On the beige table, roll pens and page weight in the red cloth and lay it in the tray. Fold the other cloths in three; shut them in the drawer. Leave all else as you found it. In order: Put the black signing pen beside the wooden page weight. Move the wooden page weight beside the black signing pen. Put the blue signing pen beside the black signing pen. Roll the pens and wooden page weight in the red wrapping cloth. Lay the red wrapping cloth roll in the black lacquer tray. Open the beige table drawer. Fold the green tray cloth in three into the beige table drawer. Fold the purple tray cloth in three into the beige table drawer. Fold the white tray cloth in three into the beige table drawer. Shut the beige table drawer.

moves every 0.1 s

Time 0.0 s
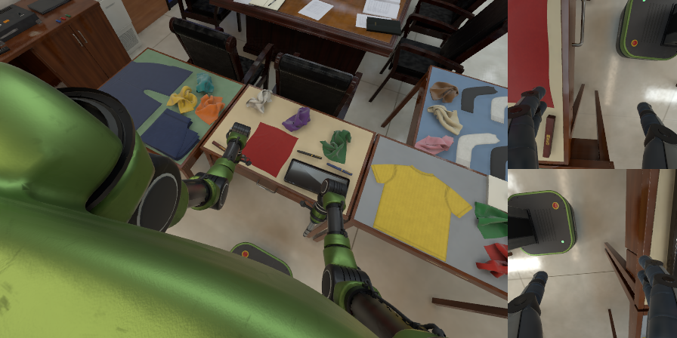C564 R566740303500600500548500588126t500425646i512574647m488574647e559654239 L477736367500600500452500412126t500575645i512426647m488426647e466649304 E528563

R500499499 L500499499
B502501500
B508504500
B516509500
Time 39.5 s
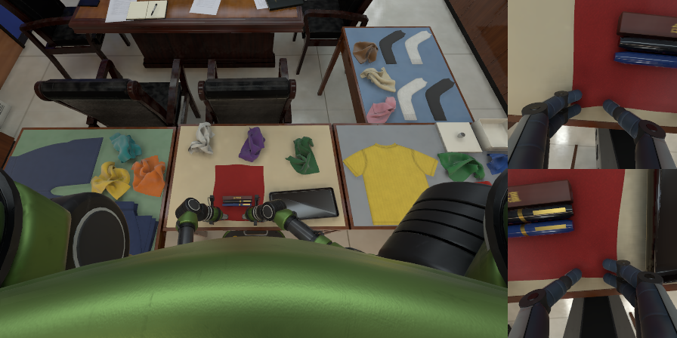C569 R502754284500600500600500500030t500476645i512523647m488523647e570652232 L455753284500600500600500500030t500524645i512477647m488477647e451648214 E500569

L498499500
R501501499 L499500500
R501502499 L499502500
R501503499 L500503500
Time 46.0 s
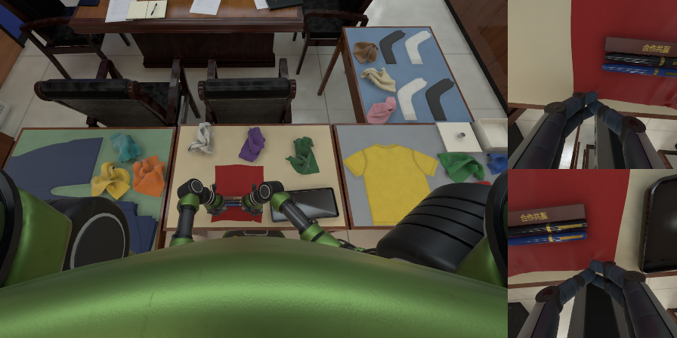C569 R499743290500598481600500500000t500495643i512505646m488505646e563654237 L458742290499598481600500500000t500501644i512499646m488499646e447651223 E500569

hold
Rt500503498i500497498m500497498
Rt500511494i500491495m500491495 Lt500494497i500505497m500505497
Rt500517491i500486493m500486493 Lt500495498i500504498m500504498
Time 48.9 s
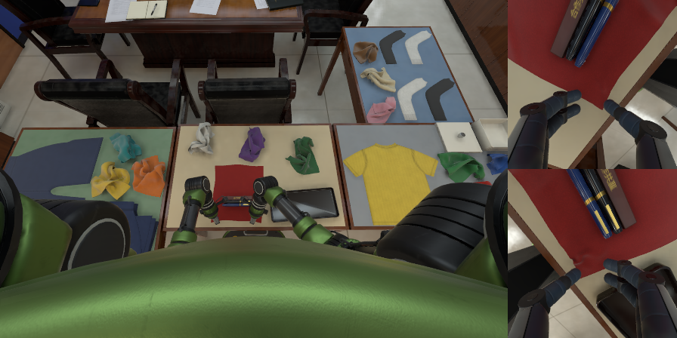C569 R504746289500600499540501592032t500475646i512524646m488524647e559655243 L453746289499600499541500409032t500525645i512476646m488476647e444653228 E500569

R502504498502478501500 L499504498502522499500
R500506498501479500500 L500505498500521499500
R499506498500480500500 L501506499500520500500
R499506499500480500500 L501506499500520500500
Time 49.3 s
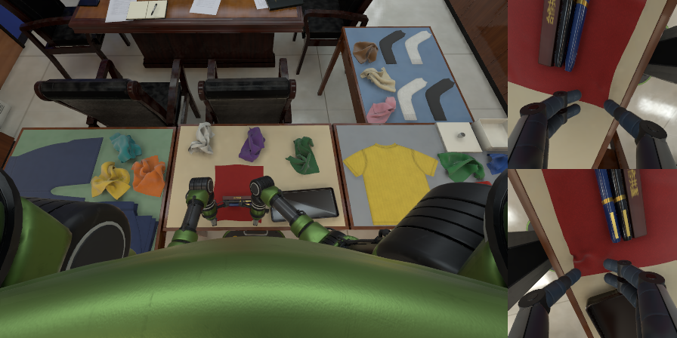C569 R504748288500600500517500598032t500475646i512524646m488524647e557655245 L453748288500600500518500402032t500525645i512476646m488476647e443653229 E500569

R499506498500480500500 L501506499500520500500
R500505498500484500500 L501505499500516500500
R500503499500490500500 L501503499500510500500
hold
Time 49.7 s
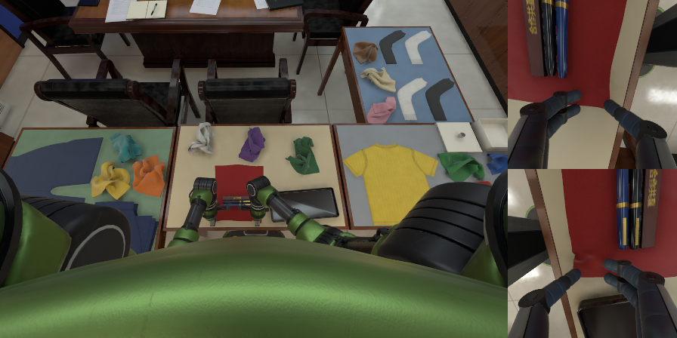C569 R504750288499600500501500600032t500475646i512524646m488524647e555655248 L454750288500600500501500400032t500525645i512476646m488476647e442653230 E500569

hold
hold
R500500499 L500501499
R499505498 L501505499
R499510496 L502510500
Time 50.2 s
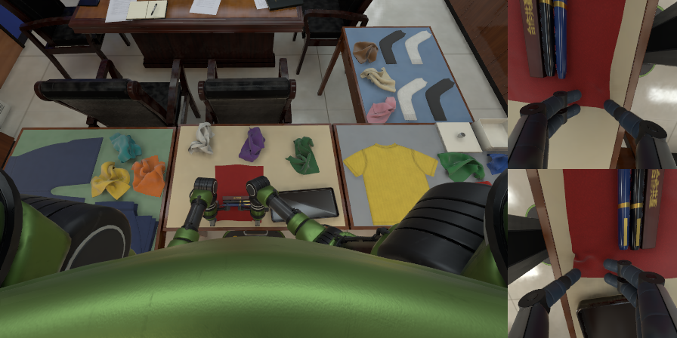C569 R504750288500600500500500600032t500475646i512524646m488524647e555655248 L454750288500600500500500400032t500525645i512476646m488476647e442653231 E500569

R499511497 L502511500
R499509498 L501509501
R499506499 L501506500
R500505499 L500505500
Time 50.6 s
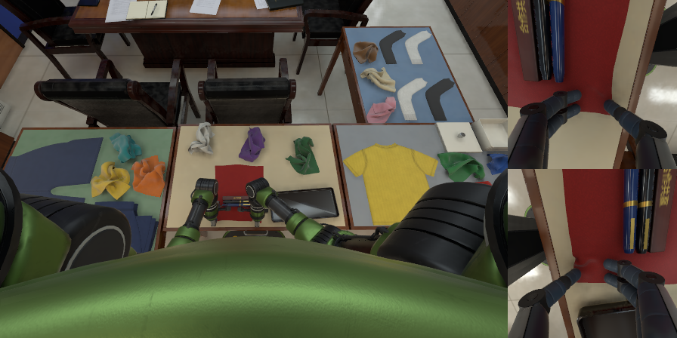C569 R504753287500600500500500600032t500475646i512524646m488524647e554655249 L454753288500600500500500400032t500525645i512476646m488476647e443654233 E500569

hold
Rt500501500
R501501500t500506498i500496499m500495499 L500501500t500493498i500505499m500505499
R500501501t500512496i500491497m500491497 L500501501t500485495i500511497m500511497
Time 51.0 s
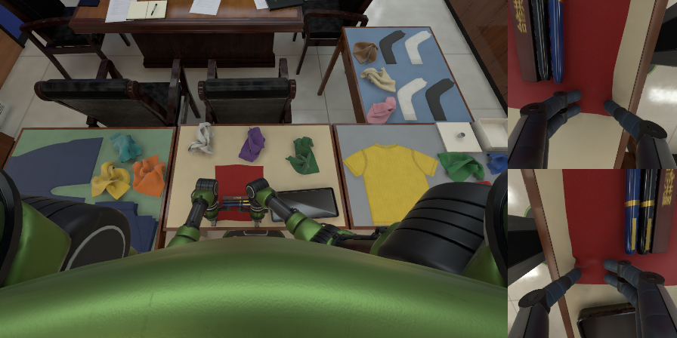C569 R504754287499600500500500600030t500477645i512523646m488523646e553655250 L454754289500600500500500400030t500524645i512477646m488477646e443654234 E500569

R500501502t500518493i500486496m500485496 Lt500479492i500516495m500516495
R500500502t500517493i500486496m500486496 L500500502t500483494i500514496m500514496
R501500502t500513495i500489497m500489497 Li500509498m500510498
Rt500506499i500493499 L501500501t500498501i500504500m500505500
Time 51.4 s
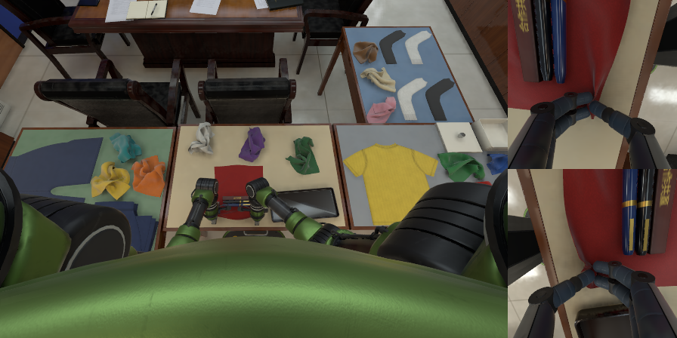C569 R504754288500600500500500600000t500496638i512508642m488508642e553655250 L454754289500600500500500400000t500504638i512492642m488492642e443654234 E500569

R501500501t500500503i500498501m500498501 L501500501t500502503i500501501m500501501
R500499502t500497503i500501501m500500501 L501500502t500503503i500500501m500500501
Rt500495504i500503502m500502502 L500499502t500504503i500498502m500498502
R500499502t500492504i500505502m500505502 L500499502t500506503i500496502m500495502
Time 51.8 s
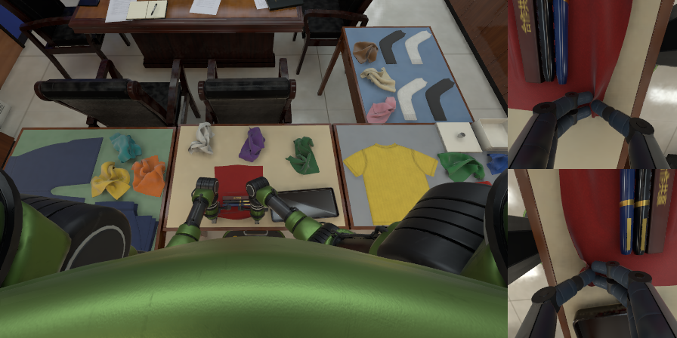C569 R504754289500600500500500600000t500494641i512508643m488507643e553655250 L454754290500600500500500400000t500507642i512491644m488492644e443654235 E500569

R500500502t500490504i500506503m500507503 L500499502t500508503i500494502m500494502
L500500502i500495502m500495502
R500500501i500503502 Lt500505502
Rt500497502 Lt500504502m500497501
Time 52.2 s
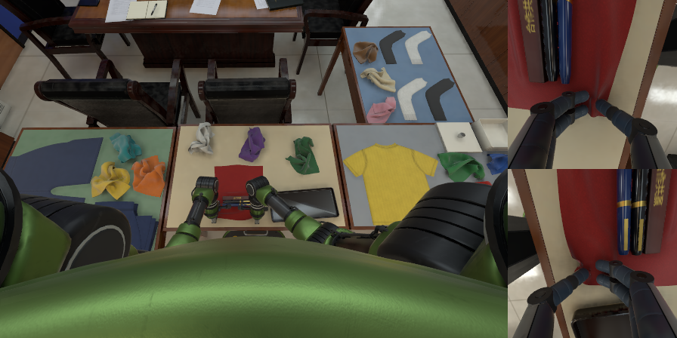C569 R504754290500600500500500600010t500486645i512513646m488513646e552655251 L454754291500600500500500400010t500514645i512486646m488487646e443654235 E500569

Rm500502501 Lm500497501
Rt500497501m500502501
Rt500497501i500502500 Lt500504501m500498501
hold
Rt500502499i500498499m500498499 L500501499t500498500i500502500m500501500
R500501500t500508497i500493498m500494498 L500501500t500490496i500507497m500507497
R500501501t500516493i500486495m500487495 Lt500481491i500514494m500514494
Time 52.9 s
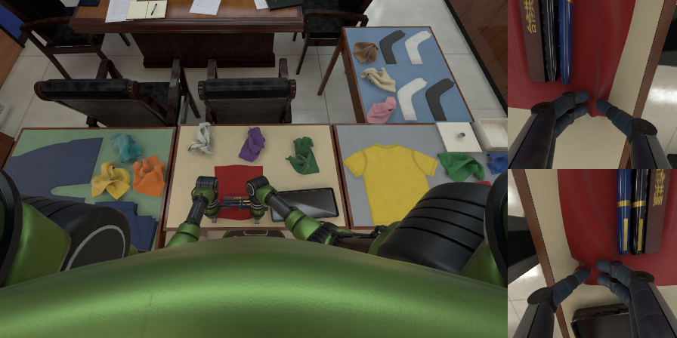C569 R504754290500600500500500600007t500488644i512512646m488512646e552655251 L454754291500600500500500400007t500512644i512488646m488487646e443654236 E500569

R500500502t500523487i500481491m500482491 L500501502t500475485i500521490m500521490
R500499502t500522487i500481491m500482491 L501500502t500480488i500518492m500517492
R500499502t500517490 L501499502
Rm500486494 L501499501i500516492m500515493
